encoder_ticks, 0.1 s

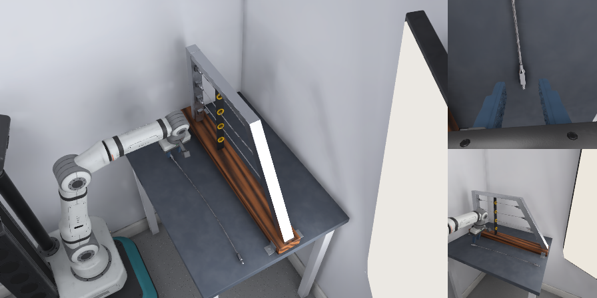R joints -3 6 86 16 89 87, 504 87 65, -4 27 -96, -99 -11 1, 36. Torso joints 56. Base. Camera 194 -910 1322, 30 56 -77, 88 -48 -1
2010,2121,3031,2230,3058,3034,36,56,0,0,2048

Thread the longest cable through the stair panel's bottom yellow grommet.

2003,2122,3035,2200,3049,3041,14,56,0,0,2048
